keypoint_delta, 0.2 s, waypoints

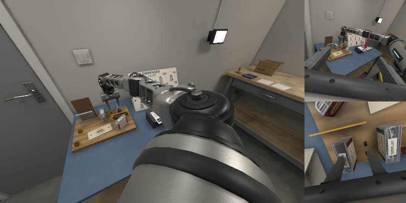R -273 458 559, 1 100 2, -89 2 -46, 54. L -406 62 -175, 34 16 93, 94 -7 -33, 110. Base. Head -66 37. Camera 557, 0 60 80, 100 0 0

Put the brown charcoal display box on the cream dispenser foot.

R519458510502501500494499496 L499499503500500499500500499 B500500500 E501500
